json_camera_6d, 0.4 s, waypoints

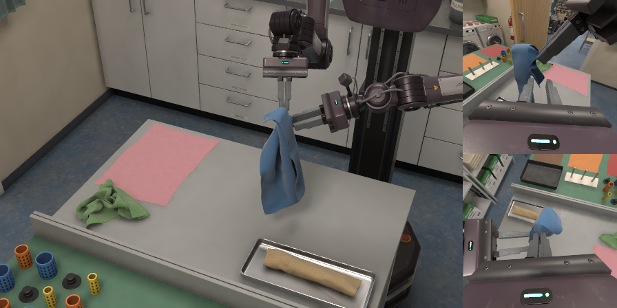R 133 -121 1517, -2 100 4, -100 -2 5, 3. L 172 -82 1542, -94 28 21, 0 -62 78, 25. Base. Camera 2069, -1 -78 -62
{"right": {"position": [0.133, -0.121, 1.517], "rotation": [-0.047, 0.044, -0.998, -0.999, -0.021, 0.046], "gripper": 0.003}, "left": {"position": [0.172, -0.082, 1.542], "rotation": [-0.349, -0.734, -0.582, -0.003, -0.620, 0.784], "gripper": 0.025}, "base": [0.000, 0.000, 0.000]}

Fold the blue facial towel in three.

{"right": {"position": [0.134, -0.121, 1.516], "rotation": [-0.046, 0.043, -0.998, -0.999, -0.021, 0.045], "gripper": 0.005}, "left": {"position": [0.168, -0.078, 1.545], "rotation": [-0.348, -0.735, -0.582, -0.004, -0.620, 0.785], "gripper": 0.034}, "base": [0.000, 0.000, 0.000]}
